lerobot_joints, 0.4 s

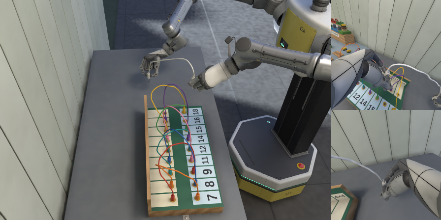R joints 83 56 -90 90 -140 38 -48, 780 -150 116, 38 60 -71, 84 -54 0, 2, tips 17 37 122, 19 62 124, 7 48 70, -11 46 62. L joints 106 75 -93 110 -118 47 -56, 678 168 311, 38 -60 -71, -85 -53 -1, 2, tips 17 -37 122, 19 -62 124, 7 -48 70, -11 -46 63. Torso joints 642. Base. Camera 1035 1003 1056, -20 -68 -71, -96 28 0
{"right_j1.pos": 83.3, "right_j2.pos": 56.3, "right_j3.pos": -89.9, "right_j4.pos": 89.6, "right_j5.pos": -139.8, "right_j6.pos": 38.0, "right_j7.pos": -47.6, "right_grip.pos": 2, "right_thumb_x.pos": 17.5, "right_thumb_y.pos": 37.2, "right_thumb_z.pos": 122.4, "right_index_x.pos": 19.4, "right_index_y.pos": 62.4, "right_index_z.pos": 124.0, "right_middle_x.pos": 7.2, "right_middle_y.pos": 47.7, "right_middle_z.pos": 70.1, "right_ring_x.pos": -10.7, "right_ring_y.pos": 45.6, "right_ring_z.pos": 61.9, "left_j1.pos": 105.6, "left_j2.pos": 74.8, "left_j3.pos": -93.2, "left_j4.pos": 110.2, "left_j5.pos": -117.9, "left_j6.pos": 47.0, "left_j7.pos": -56.0, "left_grip.pos": 2, "left_thumb_x.pos": 17.5, "left_thumb_y.pos": -37.1, "left_thumb_z.pos": 121.8, "left_index_x.pos": 19.0, "left_index_y.pos": -62.4, "left_index_z.pos": 124.2, "left_middle_x.pos": 7.3, "left_middle_y.pos": -48.2, "left_middle_z.pos": 70.1, "left_ring_x.pos": -11.1, "left_ring_y.pos": -45.7, "left_ring_z.pos": 62.6, "t1.pos": 642.0, "forward.pos": 0.0, "left.pos": 0.0, "turn_left.pos": 0.0}

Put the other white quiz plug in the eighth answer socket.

{"right_j1.pos": 83.2, "right_j2.pos": 55.8, "right_j3.pos": -90.2, "right_j4.pos": 88.5, "right_j5.pos": -139.4, "right_j6.pos": 37.4, "right_j7.pos": -48.1, "right_grip.pos": 0, "right_thumb_x.pos": 17.6, "right_thumb_y.pos": 42.8, "right_thumb_z.pos": 120.3, "right_index_x.pos": 20.1, "right_index_y.pos": 57.5, "right_index_z.pos": 121.9, "right_middle_x.pos": 7.2, "right_middle_y.pos": 47.7, "right_middle_z.pos": 70.2, "right_ring_x.pos": -10.7, "right_ring_y.pos": 46.1, "right_ring_z.pos": 61.6, "left_j1.pos": 105.3, "left_j2.pos": 74.3, "left_j3.pos": -93.4, "left_j4.pos": 109.4, "left_j5.pos": -117.7, "left_j6.pos": 46.7, "left_j7.pos": -56.3, "left_grip.pos": 0, "left_thumb_x.pos": 17.5, "left_thumb_y.pos": -42.1, "left_thumb_z.pos": 120.1, "left_index_x.pos": 19.8, "left_index_y.pos": -57.0, "left_index_z.pos": 122.0, "left_middle_x.pos": 7.4, "left_middle_y.pos": -48.2, "left_middle_z.pos": 69.4, "left_ring_x.pos": -11.0, "left_ring_y.pos": -45.7, "left_ring_z.pos": 62.7, "t1.pos": 642.0, "forward.pos": -71.9, "left.pos": -7.4, "turn_left.pos": 5.0}
